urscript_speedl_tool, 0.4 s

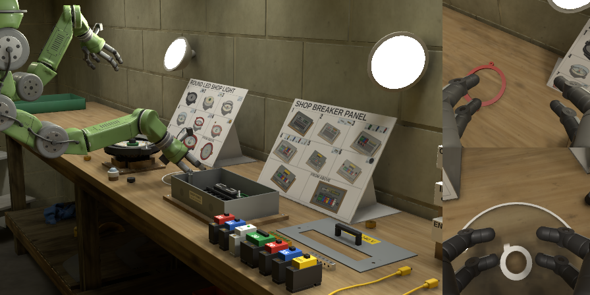R -77 526 1934, 64 73 25, 36 0 -93, 47, tips 18 -31 131, 18 31 131, -18 31 131, -18 -31 131. L -445 210 2389, 35 72 60, 86 1 -51, 96, tips 18 56 146, 18 -56 147, -18 -57 147, -18 57 147. Base. Camera 544, 0 22 98, 100 0 0

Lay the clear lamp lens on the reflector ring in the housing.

speedl(in_tool([-0.004, 0.000, 0.004, 0.00, 0.00, 0.00]), a=5) # right
rq_move(174) # right
set_thumb([0.000, 0.012, -0.001]) # right
set_index([0.000, -0.016, -0.002]) # right
set_middle([0.000, -0.014, -0.002]) # right
set_ring([0.000, 0.016, -0.002]) # right
speedl(in_tool([0.000, 0.000, 0.000, 0.00, 0.00, 0.00]), a=5) # left
rq_move(59) # left
set_thumb([0.000, 0.000, 0.000]) # left
set_index([0.000, 0.000, 0.000]) # left
set_middle([0.000, 0.000, 0.000]) # left
set_ring([0.000, 0.000, 0.000]) # left
set_base([0.000, 0.000, 0.000])
